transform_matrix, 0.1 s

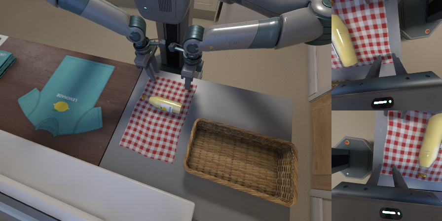R 409 70 796, 0 14 -99, 100 -2 0, 40. L 411 248 796, 1 0 -100, -100 1 -1, 40. Base. Camera 818 319 1437, -34 -19 -92, -32 94 -7
right matrix: 0.019 1.000 0.002 0.409 0.990 -0.019 0.139 0.070 0.139 -0.001 -0.990 0.796; gripper: 0.040
left matrix: -0.013 -1.000 0.005 0.411 -1.000 0.013 -0.002 0.248 0.002 -0.005 -1.000 0.796; gripper: 0.040
base: 0.000 0.000 0.000

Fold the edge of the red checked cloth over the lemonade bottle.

right matrix: 0.019 1.000 0.001 0.409 0.990 -0.019 0.138 0.071 0.138 -0.002 -0.990 0.778
left matrix: -0.013 -1.000 0.004 0.410 -1.000 0.013 -0.002 0.248 0.002 -0.004 -1.000 0.777
